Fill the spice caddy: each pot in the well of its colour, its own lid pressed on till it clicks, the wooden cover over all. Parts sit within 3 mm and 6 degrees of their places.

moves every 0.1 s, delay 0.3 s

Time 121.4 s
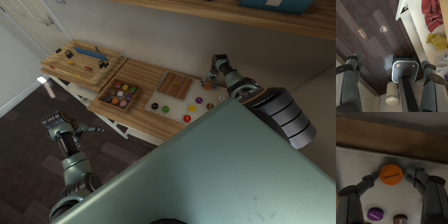C563 R580676400501600500599499483058t500462645i512537647m488537647e580598323 L380672296500600500582500558126t500575645i512426647m488426647e426621231

Rt500506499i500497499m500496499
hold
R500500498t500507499i500495499m500495499
R500494498m500494499
R499488497
R489481492
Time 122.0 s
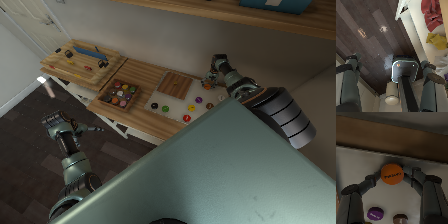C563 R580676401501600500599499483047t500468645i512532646m488532646e580598323 L380672296500600500582500558126t500575645i512426647m488426647e426621231

R478478485
R469480479
R466483478
R465483478
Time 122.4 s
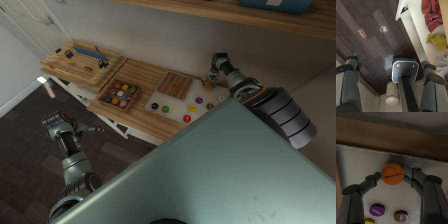C563 R578671399501600500599499483047t500468645i512531646m488532646e583597320 L380671295500600500582500558126t500575645i512426647m488426647e426621230

R467482479500501501500
R474483483
R481485487
R490491492499500500500
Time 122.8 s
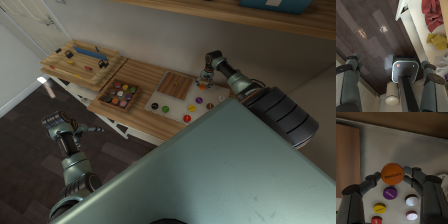C563 R564664391501600500599499483047t500468645i512531646m488532646e590598316 L380672296500600500582500558126t500575645i512426647m488426647e426621231

hold
hold
hold
hold
